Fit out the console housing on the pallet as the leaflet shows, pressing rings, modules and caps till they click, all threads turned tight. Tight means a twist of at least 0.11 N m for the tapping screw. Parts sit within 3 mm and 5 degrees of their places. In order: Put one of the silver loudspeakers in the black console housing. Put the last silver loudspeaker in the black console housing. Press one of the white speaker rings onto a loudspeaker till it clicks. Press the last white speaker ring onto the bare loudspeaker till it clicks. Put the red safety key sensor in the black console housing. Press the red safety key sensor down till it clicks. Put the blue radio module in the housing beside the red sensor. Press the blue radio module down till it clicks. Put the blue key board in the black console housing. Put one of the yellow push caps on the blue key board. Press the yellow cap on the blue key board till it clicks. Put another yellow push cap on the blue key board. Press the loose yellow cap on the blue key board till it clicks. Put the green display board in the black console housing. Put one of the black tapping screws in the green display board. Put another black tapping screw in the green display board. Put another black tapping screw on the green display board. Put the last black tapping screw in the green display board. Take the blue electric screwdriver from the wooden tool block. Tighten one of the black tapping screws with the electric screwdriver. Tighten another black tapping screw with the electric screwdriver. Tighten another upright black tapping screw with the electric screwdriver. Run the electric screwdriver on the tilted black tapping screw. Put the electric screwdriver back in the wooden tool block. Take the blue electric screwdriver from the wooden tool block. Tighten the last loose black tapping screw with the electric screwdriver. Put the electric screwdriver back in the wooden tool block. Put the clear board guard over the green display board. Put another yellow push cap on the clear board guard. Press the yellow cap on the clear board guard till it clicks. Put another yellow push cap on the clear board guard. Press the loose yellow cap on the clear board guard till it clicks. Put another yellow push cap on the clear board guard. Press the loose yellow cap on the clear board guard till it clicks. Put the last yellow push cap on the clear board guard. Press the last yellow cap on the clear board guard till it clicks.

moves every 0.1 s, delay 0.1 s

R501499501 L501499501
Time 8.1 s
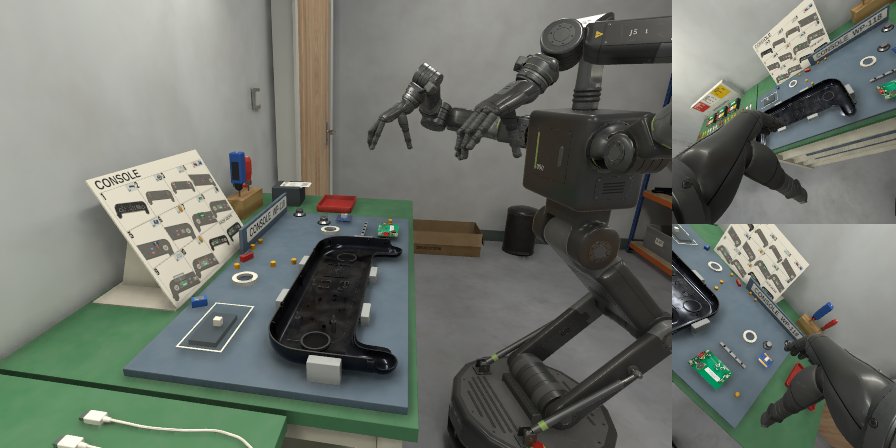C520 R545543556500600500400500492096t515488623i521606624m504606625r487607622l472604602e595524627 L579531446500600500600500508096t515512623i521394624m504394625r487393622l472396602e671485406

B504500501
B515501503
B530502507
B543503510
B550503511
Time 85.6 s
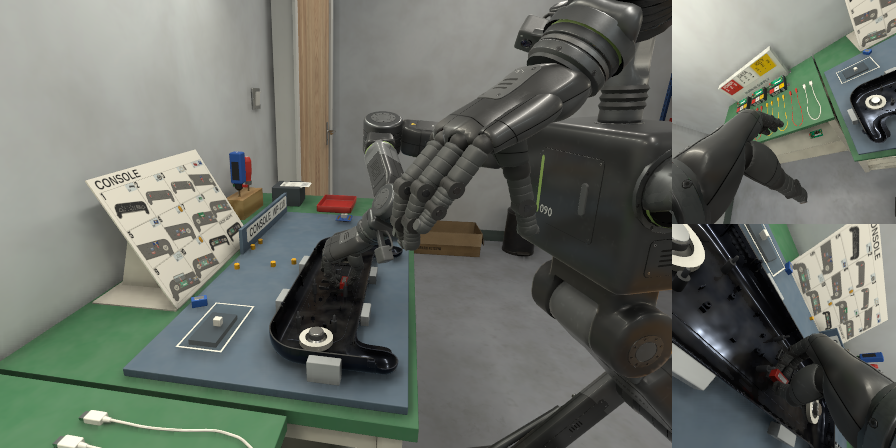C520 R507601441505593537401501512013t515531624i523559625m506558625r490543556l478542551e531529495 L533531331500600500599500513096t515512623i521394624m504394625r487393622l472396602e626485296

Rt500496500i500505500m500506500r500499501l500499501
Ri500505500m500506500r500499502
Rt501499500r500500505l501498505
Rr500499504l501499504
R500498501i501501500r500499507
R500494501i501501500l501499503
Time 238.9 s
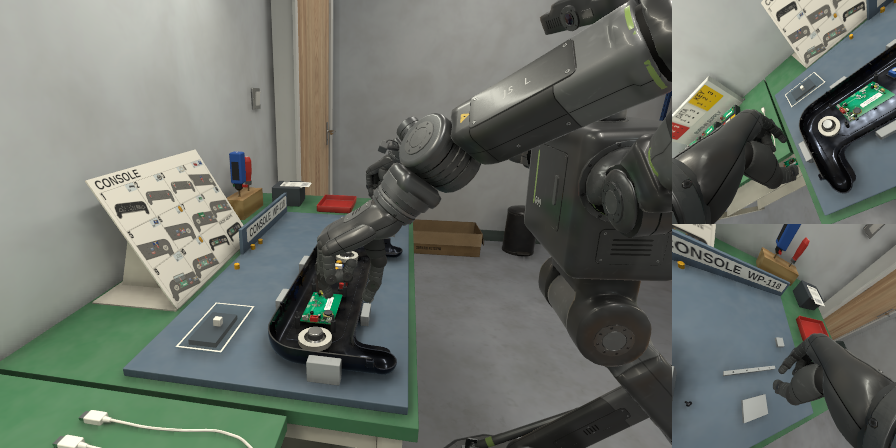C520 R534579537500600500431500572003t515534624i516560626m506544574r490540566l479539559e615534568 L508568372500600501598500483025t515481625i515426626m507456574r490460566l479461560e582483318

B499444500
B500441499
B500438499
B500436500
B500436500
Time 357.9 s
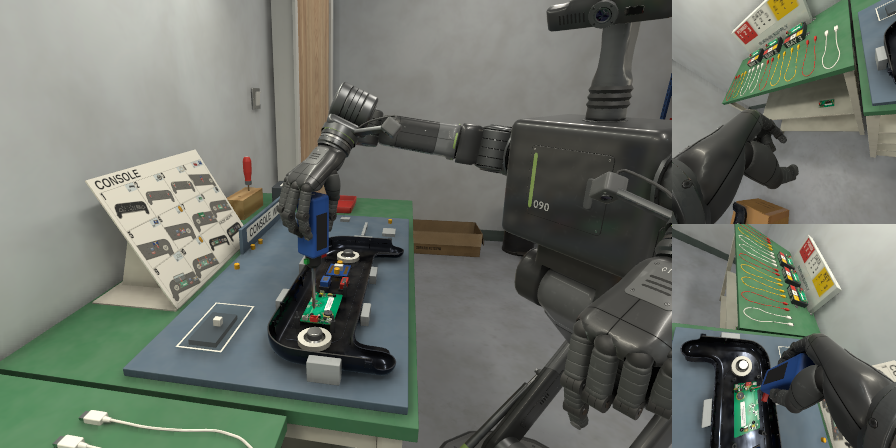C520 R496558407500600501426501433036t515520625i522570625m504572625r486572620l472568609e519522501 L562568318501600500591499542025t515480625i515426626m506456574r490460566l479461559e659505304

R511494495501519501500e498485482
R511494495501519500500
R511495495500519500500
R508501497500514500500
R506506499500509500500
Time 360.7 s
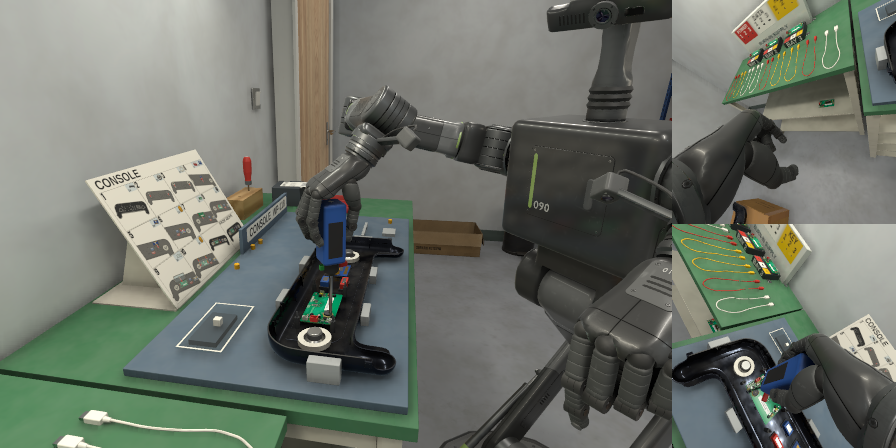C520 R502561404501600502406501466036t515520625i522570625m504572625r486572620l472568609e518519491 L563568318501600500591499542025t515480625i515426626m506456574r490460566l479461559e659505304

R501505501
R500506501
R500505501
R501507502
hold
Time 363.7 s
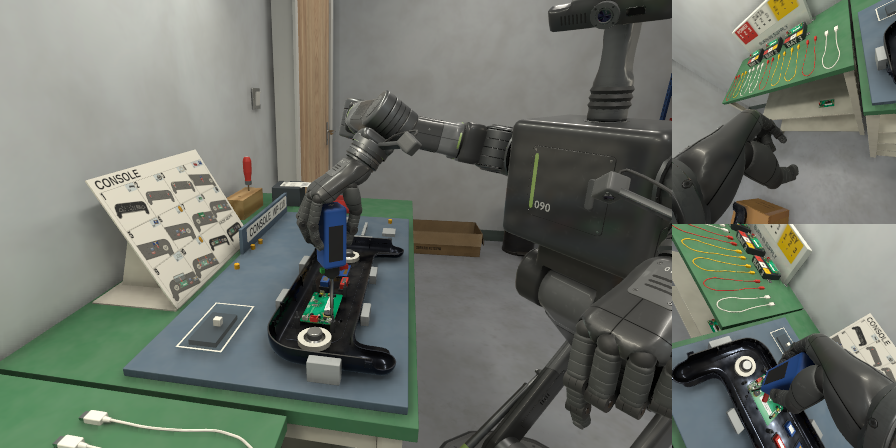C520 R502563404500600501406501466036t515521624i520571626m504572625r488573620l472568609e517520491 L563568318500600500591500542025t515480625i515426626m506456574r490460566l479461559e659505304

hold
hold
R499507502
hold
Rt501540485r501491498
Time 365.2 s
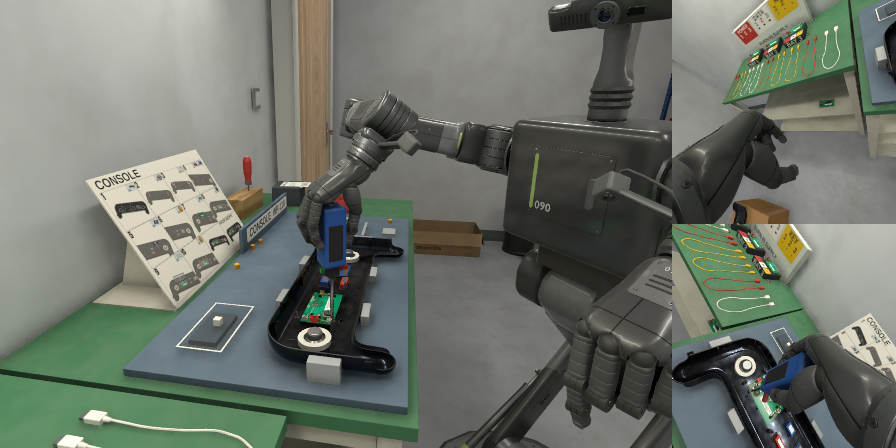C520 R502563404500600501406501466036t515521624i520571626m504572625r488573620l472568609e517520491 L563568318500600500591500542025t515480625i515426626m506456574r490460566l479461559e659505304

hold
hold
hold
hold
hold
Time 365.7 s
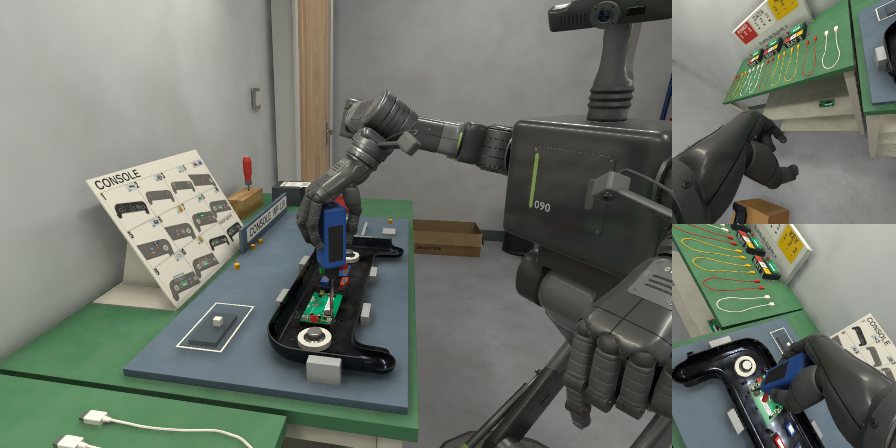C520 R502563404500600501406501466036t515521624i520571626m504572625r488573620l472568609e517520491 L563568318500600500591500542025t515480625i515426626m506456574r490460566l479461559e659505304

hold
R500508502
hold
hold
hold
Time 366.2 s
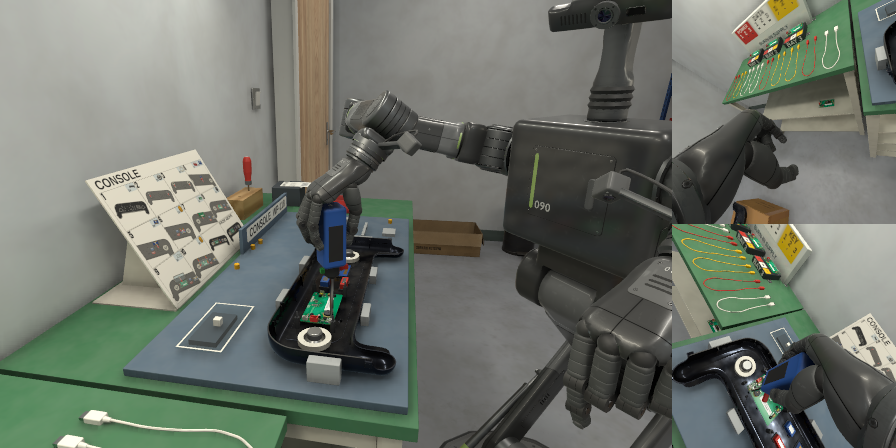C520 R502563404500600501406501466036t515521624i520571626m504572625r488573620l472568609e517520491 L563568318500600500591500542025t515480625i515426626m506456574r490460566l479461559e659505304

hold
hold
hold
R499507502
hold
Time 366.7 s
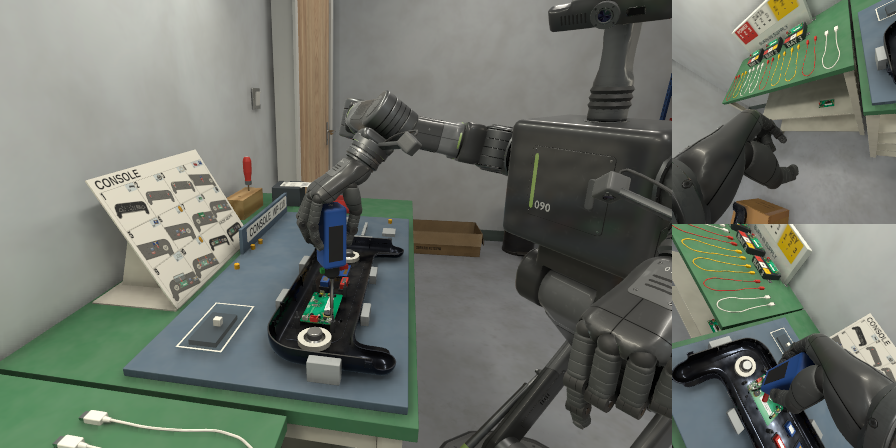C520 R502563404500600501406501466036t515521624i520571626m504572625r488573620l472568609e517520491 L563568318500600500591500542025t515480625i515426626m506456574r490460566l479461559e659505304

hold
hold
hold
hold
hold
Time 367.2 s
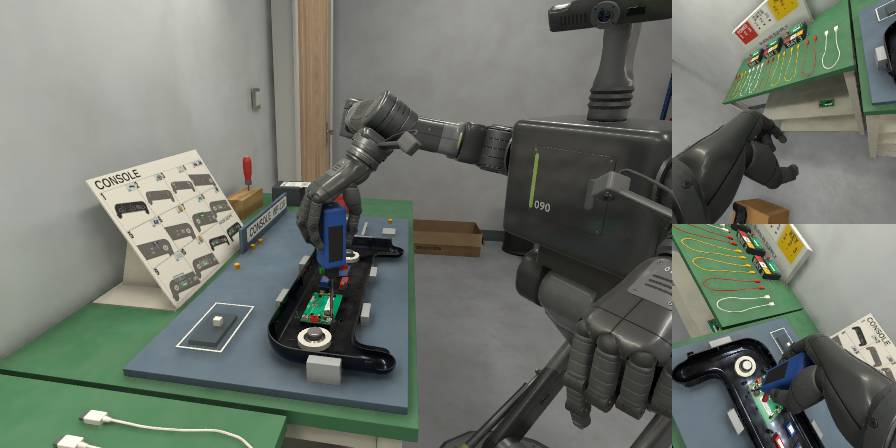C520 R502563404500600501406501466036t515521624i520571626m504572625r488573620l472568609e517520491 L563568318500600500591500542025t515480625i515426626m506456574r490460566l479461559e659505304

hold
R500508503
hold
hold
hold
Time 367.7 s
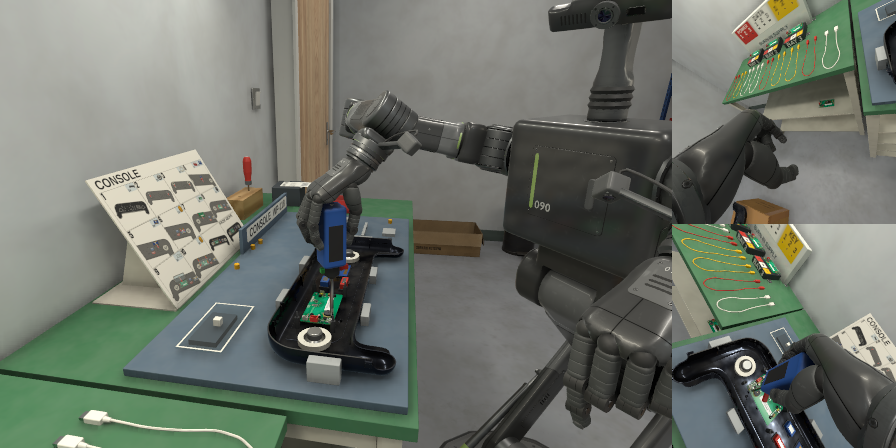C520 R502563404500600501406500466036t515521624i520571626m504572625r488573620l472568609e517520491 L563568318500600500591500542025t515480625i515426626m506456574r490460566l479461559e659505304

R499507502
hold
R499508502
hold
hold
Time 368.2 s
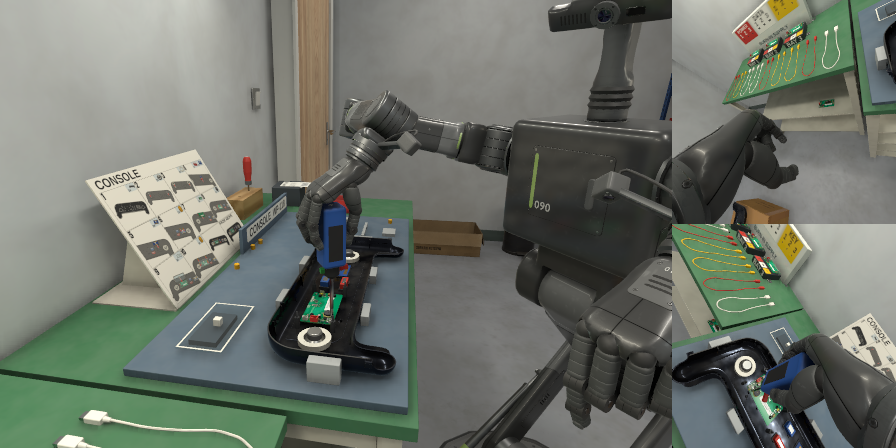C520 R502563404500600501406501466036t515521624i520571626m504572625r488573620l472568609e517520491 L563568318500600500591500542025t515480625i515426626m506456574r490460566l479461559e659505304

hold
hold
hold
hold
hold
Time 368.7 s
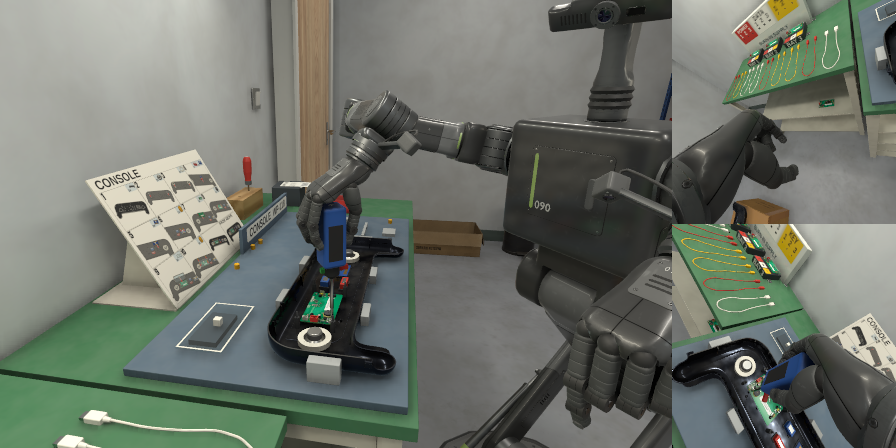C520 R502563404500600501406501466036t515521624i520571626m504572625r488573620l472568609e517520491 L563568318500600500591500542025t515480625i515426626m506456574r490460566l479461559e659505304

hold
hold
R500507502
hold
hold
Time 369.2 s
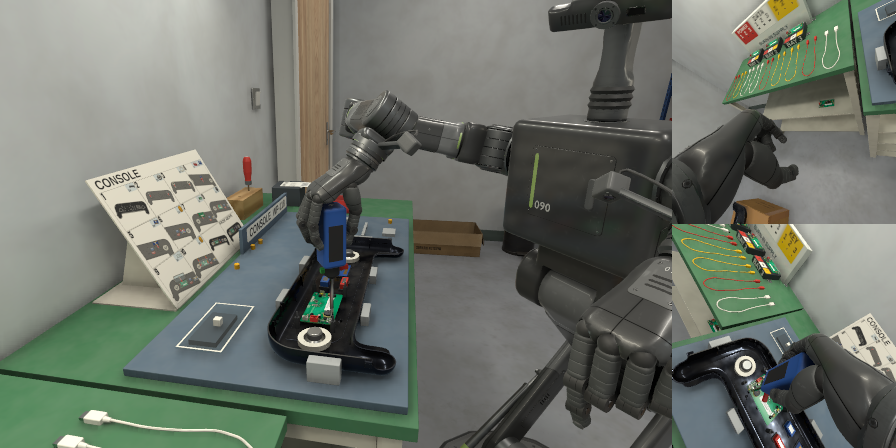C520 R502563404500600501406501466036t515521624i520571626m504572625r488573620l472568609e517520491 L563568318500600500591500542025t515480625i515426626m506456574r490460566l479461559e659505304

R499508502
hold
hold
hold
hold
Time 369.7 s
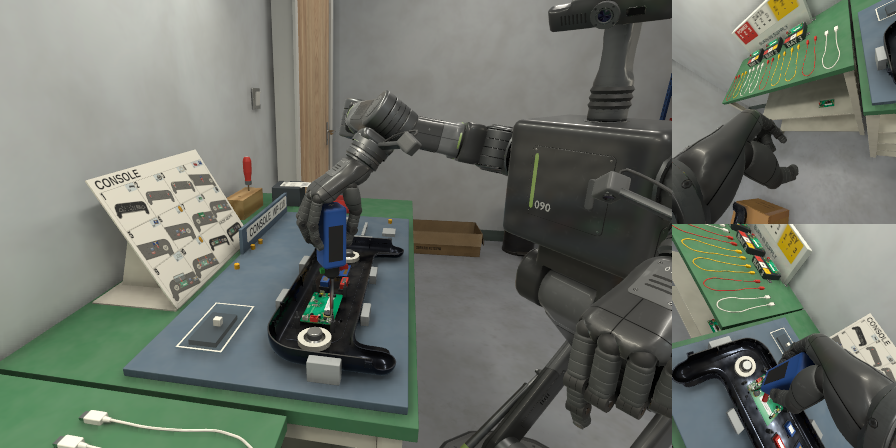C520 R502563404500600501406501466036t515521624i520571626m504572625r488573620l472568609e517520491 L563568318500600500591500542025t515480625i515426626m506456574r490460566l479461559e659505304

hold
hold
hold
hold
Rm501489497r500491498
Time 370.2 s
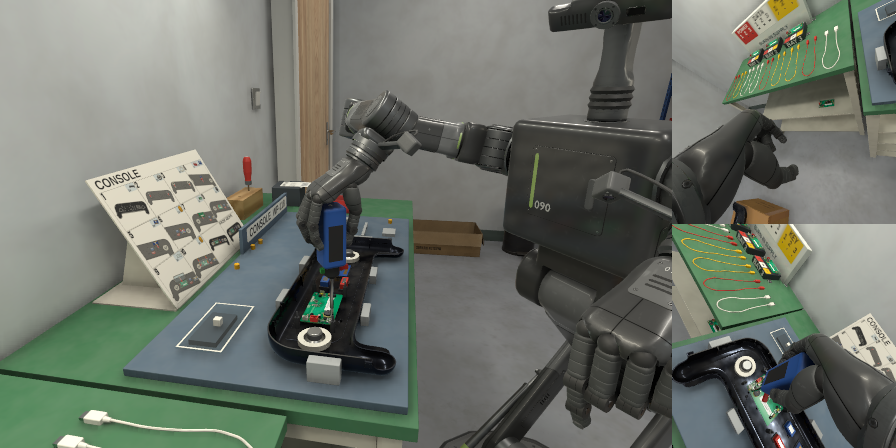C520 R502563404500600501406501466036t515521624i520571626m504572625r488573620l472568609e517520491 L563568318500600500591500542025t515480625i515426626m506456574r490460566l479461559e659505304

R500507502
hold
hold
hold
hold
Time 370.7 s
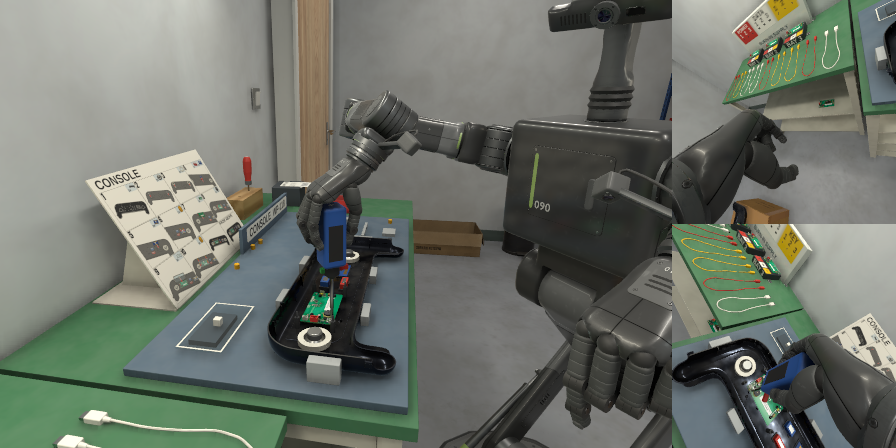C520 R502563404500600501406501466036t515521624i520571626m504572625r486572620l472568609e517520491 L563568318500600500591500542025t515480625i515426626m506456574r490460566l479461559e659505304

hold
hold
hold
hold
hold
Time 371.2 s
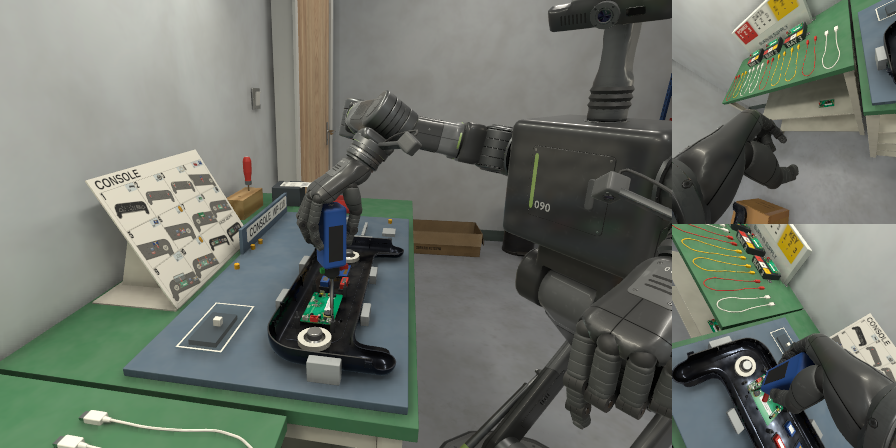C520 R502563404500600501406501466036t515521624i520571626m504572625r486572620l472568609e517520491 L563568318500600500591500542025t515480625i515426626m506456574r490460566l479461559e659505304

hold
hold
hold
hold
hold
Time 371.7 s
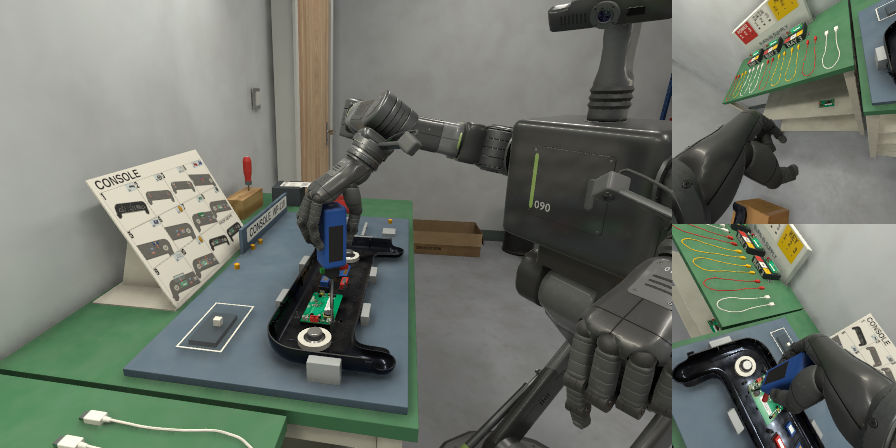C520 R502563404500600501406501466036t515521624i520571626m504572625r486572620l472568609e517520491 L563568318500600500591500542025t515480625i515426626m506456574r490460566l479461559e659505304

hold
hold
hold
hold
hold
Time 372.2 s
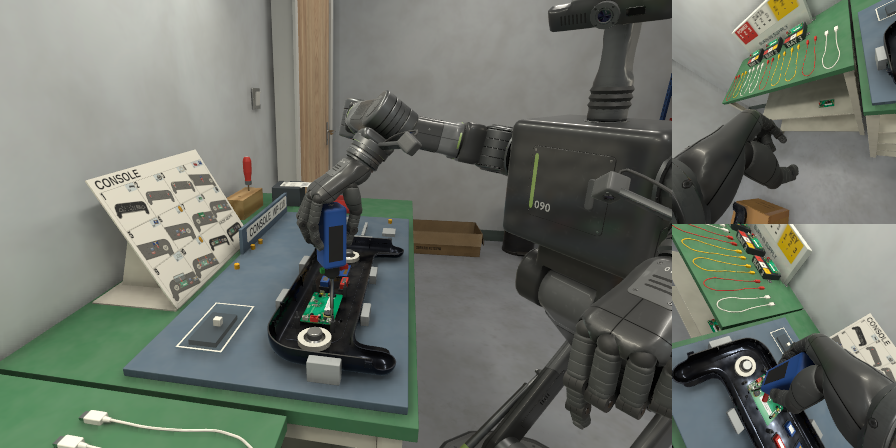C520 R502563404500600501406501466036t515521624i520571626m504572625r486572620l472568609e517520491 L563568318500600500591500542025t515480625i515426626m506456574r490460566l479461559e659505304

hold
hold
hold
hold
hold
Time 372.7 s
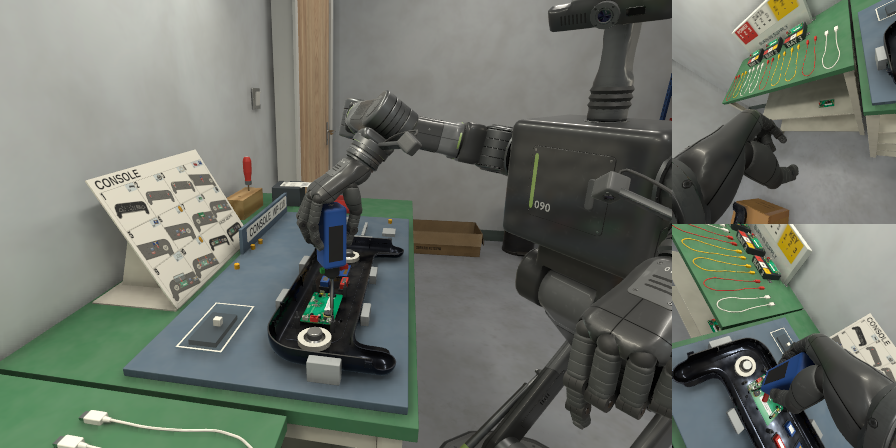C520 R502563404500600501406501466036t515521624i520571626m504572625r486572620l472568609e517520491 L563568318500600500591500542025t515480625i515426626m506456574r490460566l479461559e659505304

hold
hold
hold
hold
hold
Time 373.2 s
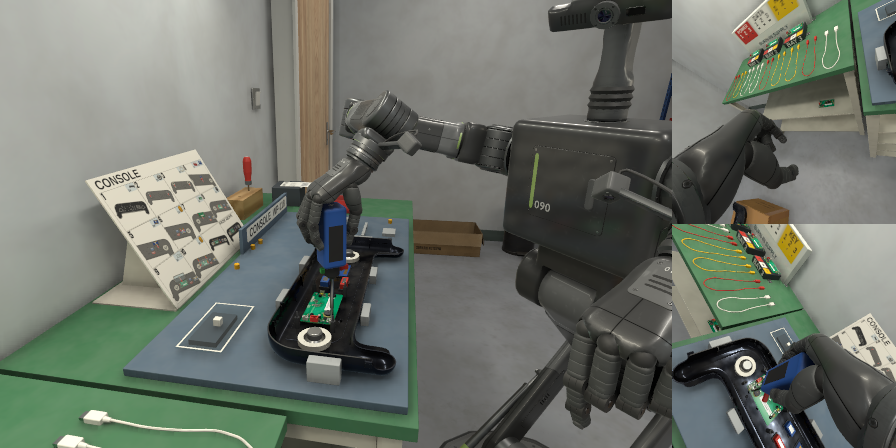C520 R502563404500600501406501466036t515521624i520571626m504572625r486572620l472568609e517520491 L563568318500600500591500542025t515480625i515426626m506456574r490460566l479461559e659505304

hold
hold
hold
hold
hold
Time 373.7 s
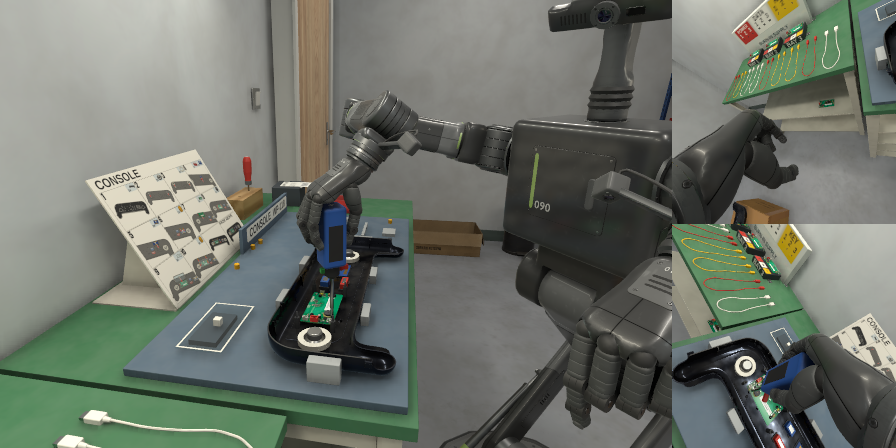C520 R502563404500600501406501466036t515521624i520571626m504572625r486572620l472568609e517520491 L563568318500600500591500542025t515480625i515426626m506456574r490460566l479461559e659505304

hold
hold
hold
hold
hold
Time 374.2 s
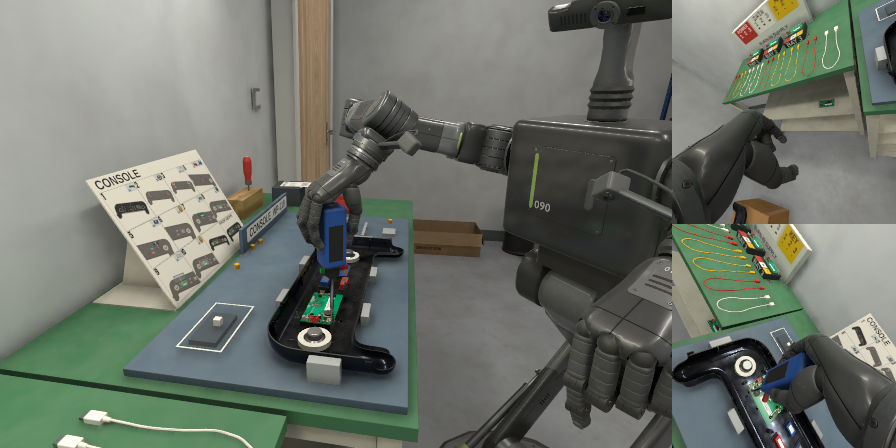C520 R502563404500600501406501466036t515521624i520571626m504572625r486572620l472568609e517520491 L563568318500600500591500542025t515480625i515426626m506456574r490460566l479461559e659505304

hold
hold
hold
hold
hold
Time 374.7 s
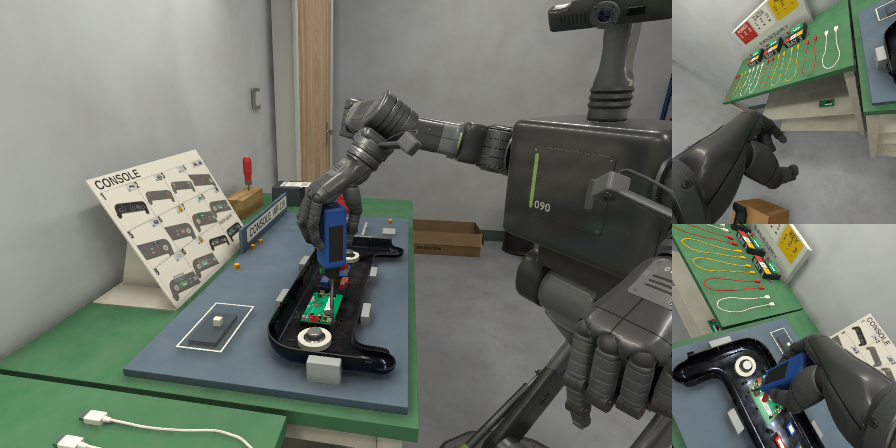C520 R502563404500600501406501466036t515521624i520571626m504572625r486572620l472568609e517520491 L563568318500600500591500542025t515480625i515426626m506456574r490460566l479461559e659505304

hold
hold
hold
hold
hold
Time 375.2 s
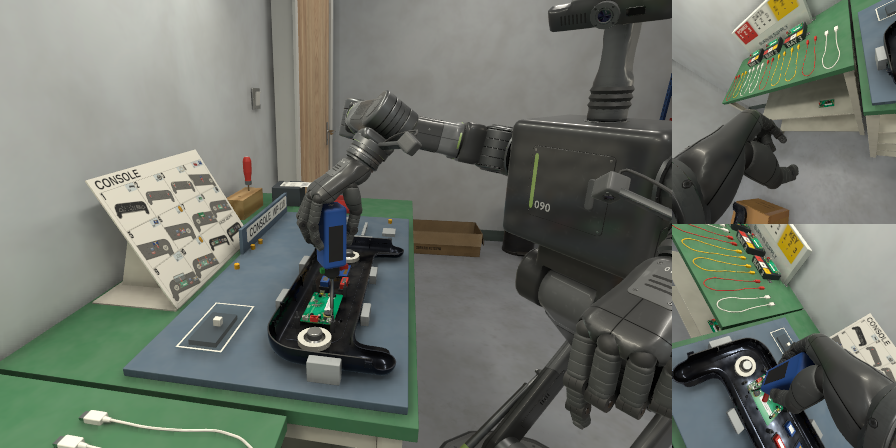C520 R502563404500600501406501466036t515521624i520571626m504572625r486572620l472568609e517520491 L563568318500600500591500542025t515480625i515426626m506456574r490460566l479461559e659505304

hold
hold
hold
hold
hold
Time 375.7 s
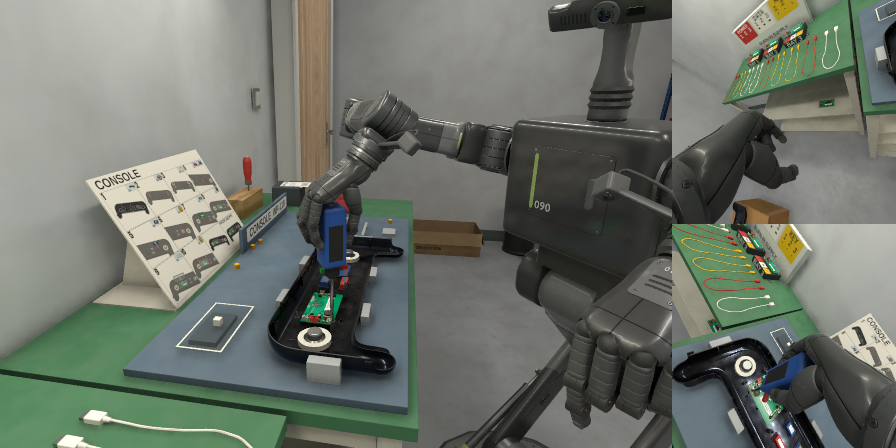C520 R502563404500600501406501466036t515521624i520571626m504572625r486572620l472568609e517520491 L563568318500600500591500542025t515480625i515426626m506456574r490460566l479461559e659505304

hold
hold
Rt500540485r502491497
hold
hold
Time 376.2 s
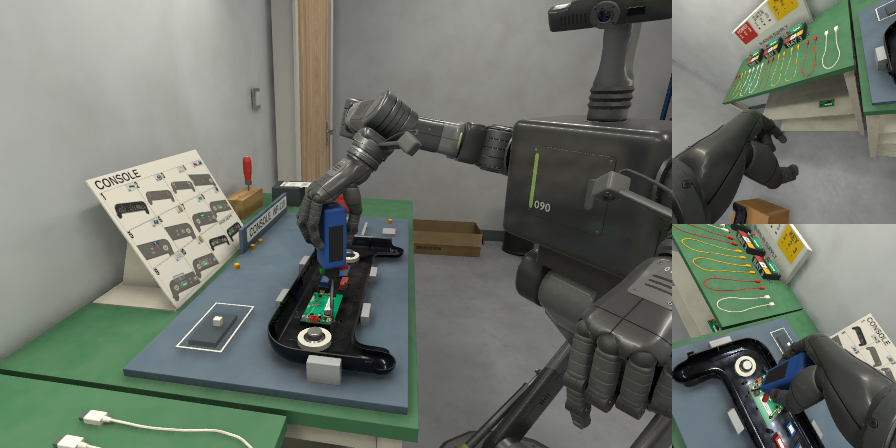C520 R502563404500600501406501466036t515521624i520571626m504572625r487572620l472568609e517520491 L563568318500600500591500542025t515480625i515426626m506456574r490460566l479461559e659505304

hold
hold
hold
hold
hold
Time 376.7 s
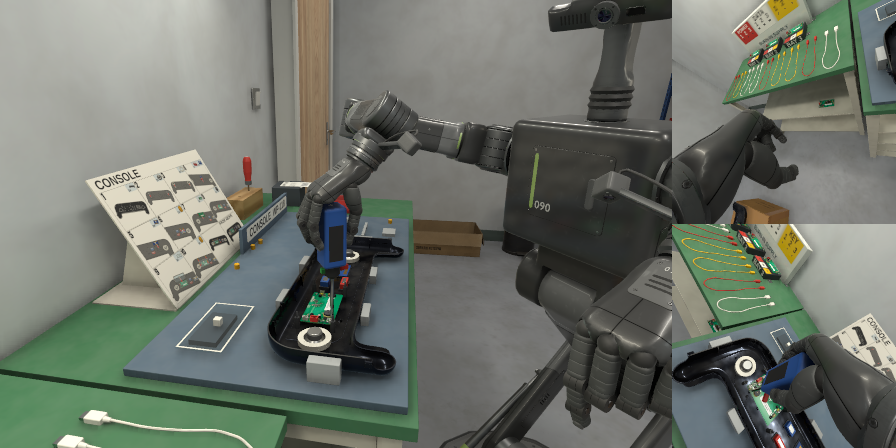C520 R502563404500600501406501466036t515521624i520571626m504572625r487572619l472568609e517520491 L563568318500600500591500542025t515480625i515426626m506456574r490460566l479461559e659505304

hold
hold
hold
hold
hold
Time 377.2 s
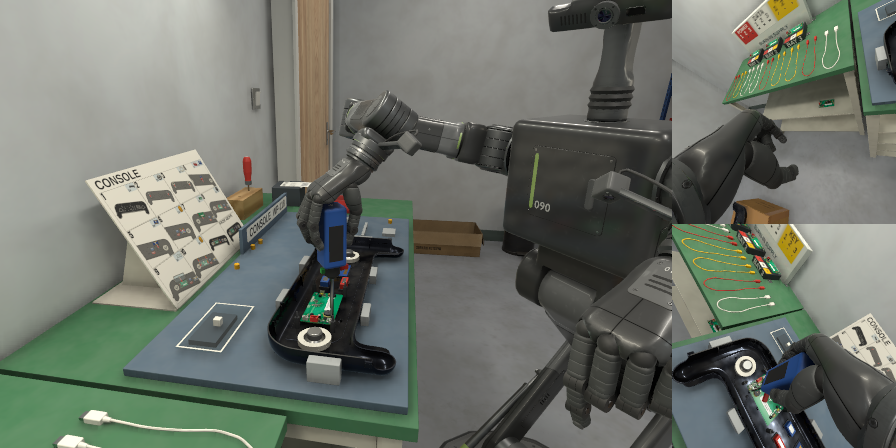C520 R502563404500600501406501466036t515521624i520571626m504572625r487572619l472568609e517520491 L563568318500600500591500542025t515480625i515426626m506456574r490460566l479461559e659505304

hold
hold
hold
hold
hold
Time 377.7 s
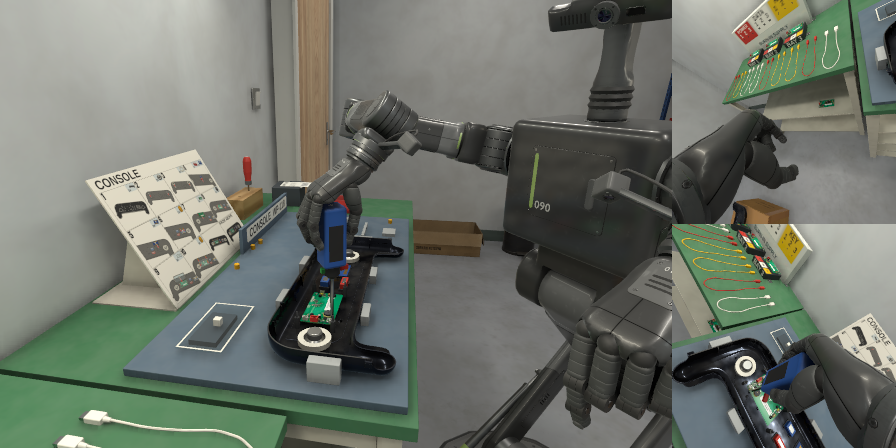C520 R502563404500600501406501466036t515521624i520571626m504572625r487572619l472568609e517520491 L563568318500600500591500542025t515480625i515426626m506456574r490460566l479461559e659505304

hold
hold
hold
hold
hold
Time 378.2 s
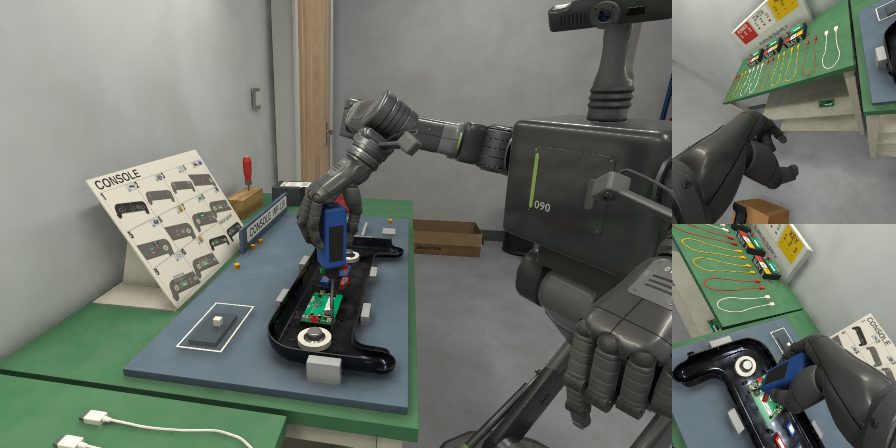C520 R502563404500600501406501466036t515521624i520571626m504572625r487572619l472568609e517520491 L563568318500600500591500542025t515480625i515426626m506456574r490460566l479461559e659505304

hold
hold
hold
hold
hold
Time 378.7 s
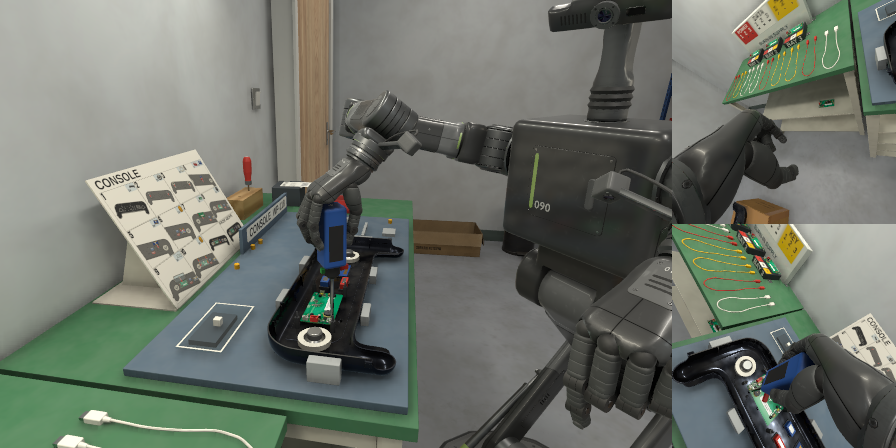C520 R502563404500600501406501466036t515521624i520571626m504572625r487572619l472568609e517520491 L563568318500600500591500542025t515480625i515426626m506456574r490460566l479461559e659505304

hold
hold
hold
hold
hold
